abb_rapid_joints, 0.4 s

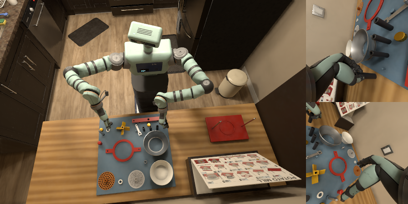R joints 89 88 -52 108 119 -92 45, 508 -292 285, 3 -14 -99, 91 42 -4, 81, tips 13 -10 103, 18 89 104, 3 90 105. L joints 100 46 -85 116 83 -105 98, 510 81 118, 17 42 -89, -93 37 0, 7, tips 13 -28 104, 18 -44 105, 3 -51 106. Torso joints 226. Base. Camera 847 -25 1207, -43 3 -90, 8 100 -1
T_ROB_R: MoveAbsJ [89.3,87.7,-52.0,108.3,118.7,-91.5,45.2], vmax, fine, tool0;
T_ROB_R: g_MoveTo 80.6;
T_ROB_R: Set_thumb [12.6,-10.3,103.3];
T_ROB_R: Set_index [17.8,89.0,104.3];
T_ROB_R: Set_middle [3.4,89.6,105.3];
T_ROB_L: MoveAbsJ [99.7,46.3,-84.6,115.6,83.5,-105.4,97.7], vmax, fine, tool0;
T_ROB_L: g_MoveTo 6.6;
T_ROB_L: Set_thumb [13.2,-28.2,104.1];
T_ROB_L: Set_index [18.4,-44.0,104.6];
T_ROB_L: Set_middle [2.8,-50.8,105.6];
Set_torso [225.6];
Set_base [0.0,0.0,0.0];

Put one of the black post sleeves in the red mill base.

T_ROB_R: MoveAbsJ [89.2,87.8,-52.0,108.3,118.7,-91.4,45.1], vmax, fine, tool0;
T_ROB_L: MoveAbsJ [99.9,62.4,-80.4,120.6,86.5,-101.3,86.3], vmax, fine, tool0;
T_ROB_L: g_MoveTo 0.0;
T_ROB_L: Set_thumb [13.7,-39.4,101.0];
T_ROB_L: Set_index [17.4,-39.0,102.6];
T_ROB_L: Set_middle [3.8,-44.8,102.6];
